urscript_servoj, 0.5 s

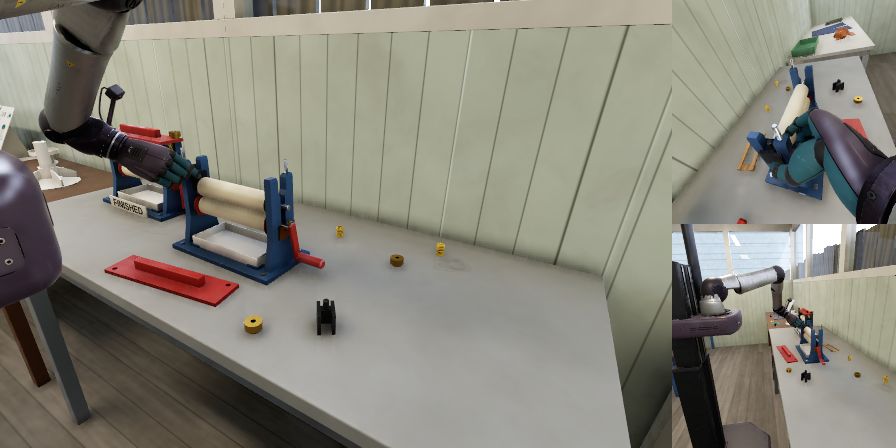R joints -30 79 42 72 79 -97 26, 552 334 173, 78 0 -63, 1 -100 1, 24, tips 15 20 124, 15 74 125, 7 43 73, -10 41 64, -22 40 58. Torso joints 828. Base. Camera 54 -357 397, 79 47 -40, 52 -85 2
servoj([-0.5280, 1.3761, 0.7383, 1.2486, 1.3825, -1.6846, 0.4572])
rq_move(192)
set_thumb([0.015, 0.020, 0.124])
set_index([0.015, 0.074, 0.125])
set_middle([0.007, 0.043, 0.073])
set_ring([-0.010, 0.041, 0.064])
set_little([-0.022, 0.040, 0.058])
set_torso([0.828])
set_base([0.000, 0.000, 0.0000])

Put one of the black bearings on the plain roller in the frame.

servoj([-0.5222, 1.3315, 0.7593, 1.3300, 1.4073, -1.7181, 0.4976])
rq_move(179)
set_thumb([0.015, 0.015, 0.124])
set_index([0.015, 0.079, 0.125])
set_middle([0.007, 0.044, 0.073])
set_ring([-0.010, 0.040, 0.066])
set_little([-0.021, 0.039, 0.059])
set_base([0.000, 0.000, -0.0001])
